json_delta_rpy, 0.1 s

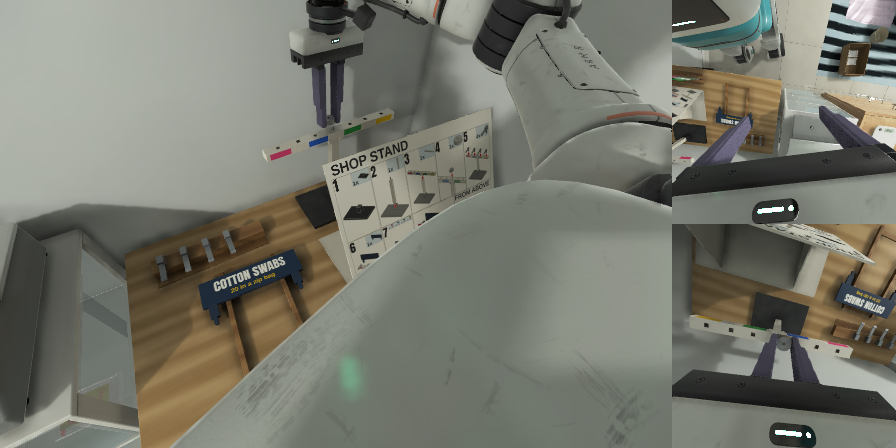R 534 -452 257, -1 2 -100, 18 98 2, 25. L 329 174 462, 0 0 -100, 0 100 0, 128. Base. Head -46 50. Camera 124 -55 574, 45 -46 -76, -72 -70 0

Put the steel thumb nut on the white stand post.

{"right": {"position": {"x": 0.9, "y": -5.1, "z": -1.8}, "rotation": {"roll": 0.0, "pitch": -0.1, "yaw": 0.3}, "grip": 0.00}}
